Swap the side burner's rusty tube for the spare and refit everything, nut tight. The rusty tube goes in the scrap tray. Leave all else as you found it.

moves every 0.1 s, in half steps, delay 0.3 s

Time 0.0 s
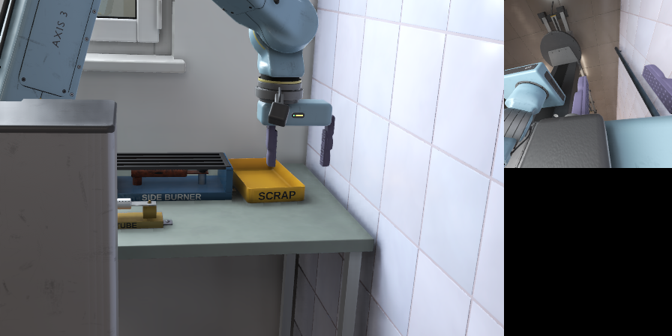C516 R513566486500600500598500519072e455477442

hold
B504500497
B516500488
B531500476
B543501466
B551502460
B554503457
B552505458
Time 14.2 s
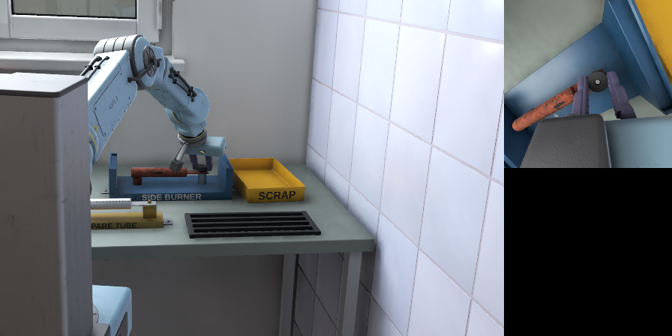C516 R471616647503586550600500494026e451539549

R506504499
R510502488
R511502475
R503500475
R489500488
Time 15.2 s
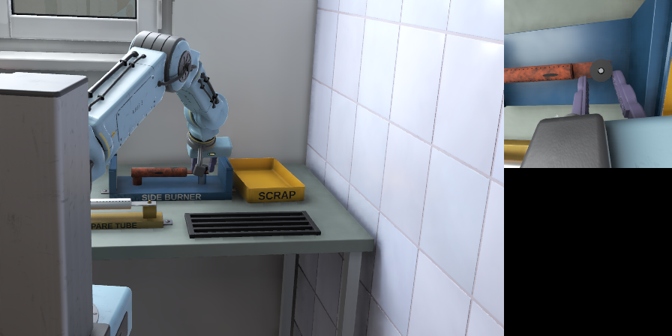C516 R470616643485586548595499530033e461537546

R513500511
R520500489
R517500474
R517500466500500500500
R515498466
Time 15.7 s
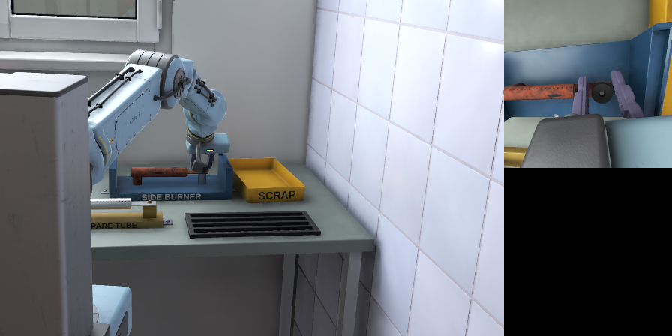C516 R469616650485587548595500530032e459546550

R503500475
R489500486
R479500507
R481498527
R484500536
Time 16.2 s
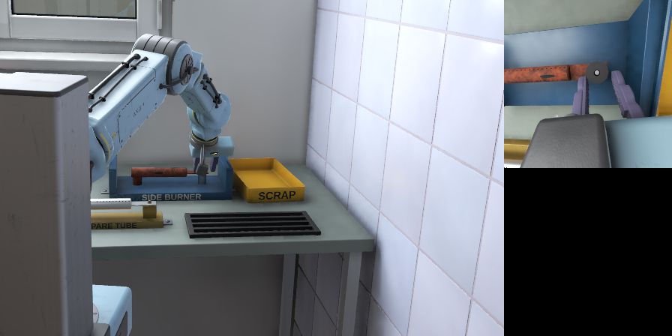C516 R471616642485586548595500531032e462537546

R486500536
R501500524
R513500511
R519500492
R517500474
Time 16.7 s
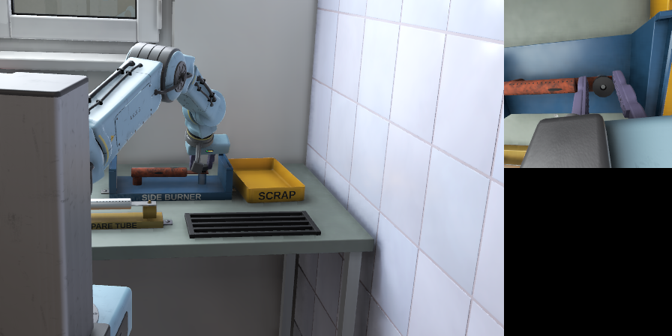C516 R468616648485587548595500530033e459543549

R516500464
R517500464
R501500475
R489500488
R479500509
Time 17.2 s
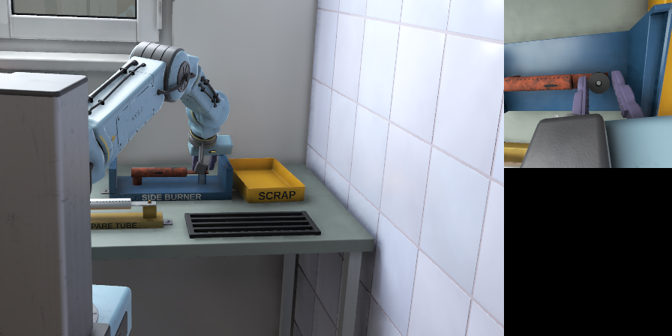C516 R471616645484586548595500531032e461540547

R481498525
R483500535
R486500536
R499500525
R513500511
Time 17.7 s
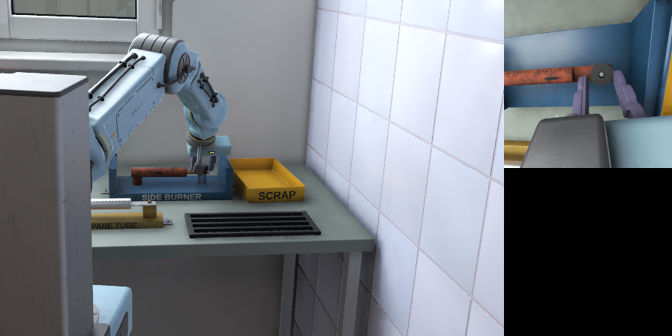C516 R469616644485586548595500530034e460538547

R521500491
R517500476
R517500466
R515500464
R502500473
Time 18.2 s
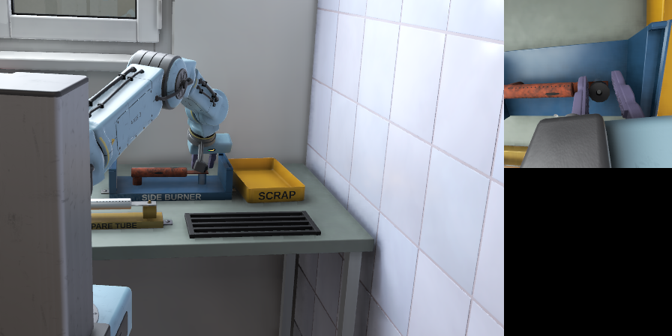C516 R470616649484586548595500531032e460545549

R487498489
R479500509
R483500526
R483500535
R486500536
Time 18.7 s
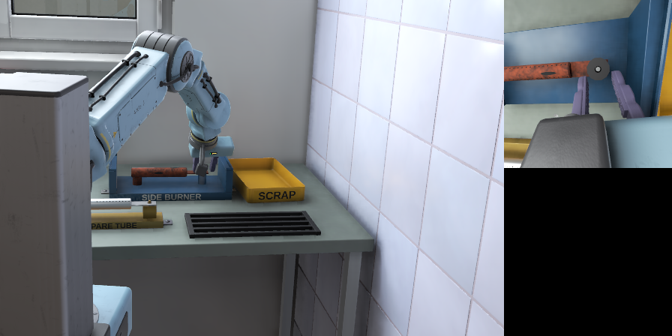C516 R470616642485586548595500530032e462536545

R499500525
R513500511
R521500491
R517500474
R516500464
